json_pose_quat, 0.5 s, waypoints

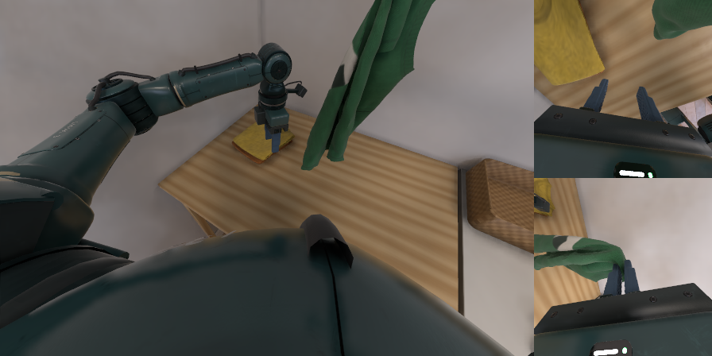R 512 -90 1257, 88 -7 -48, 47 -5 88, 7. L 503 105 918, -1 0 -100, -85 -53 1, 51. Base. Head 14 53. Camera 102 18 1277, 59 15 -79, 25 -97 0
{"right": {"position": [0.512, -0.090, 1.257], "rotation": [0.373, 0.634, 0.579, 0.350], "gripper": 0.007}, "left": {"position": [0.503, 0.105, 0.918], "rotation": [0.003, 0.874, -0.486, -0.003], "gripper": 0.051}, "base": [0.000, 0.000, 0.000], "head": [0.248, 0.919]}

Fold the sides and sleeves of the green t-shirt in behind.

{"right": {"position": [0.499, -0.085, 1.254], "rotation": [0.377, 0.633, 0.580, 0.348]}}
